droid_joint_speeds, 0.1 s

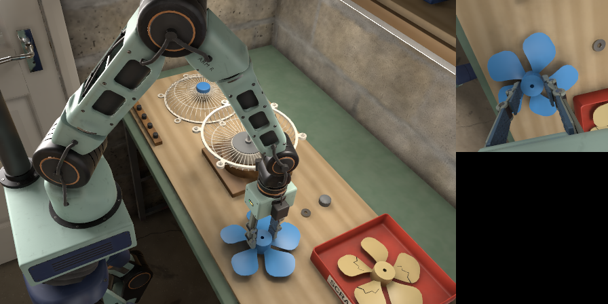R joints 36 30 11 124 -12 27 -105, 385 -171 69, 0 0 -100, 100 0 0, 47. Torso joints 393. Base. Camera 6 -619 913, 36 61 -70, 88 -47 5

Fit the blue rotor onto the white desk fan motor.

[0.19, -0.53, 0.21, -0.05, 0.21, 0.57, -0.19, 0.73, 0.000, 0.000, 0.000, 0.00]
